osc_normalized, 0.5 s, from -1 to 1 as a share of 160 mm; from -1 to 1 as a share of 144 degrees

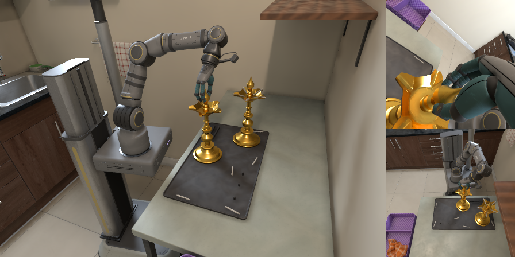R 392 -2 275, 1 -1 -100, -44 -90 0, 25, tips 13 20 105, 20 58 105, 5 58 105. Base. Camera 543 -799 660, -21 81 -54, 98 21 -6

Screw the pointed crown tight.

[-0.002, 0.003, -0.001, 0.000, 0.003, 0.376, 0.25, 0.001, -0.016, 0.002, 0.000, 0.015, 0.001, 0.000, 0.016, 0.004, 0.000, 0.000, 0.000]
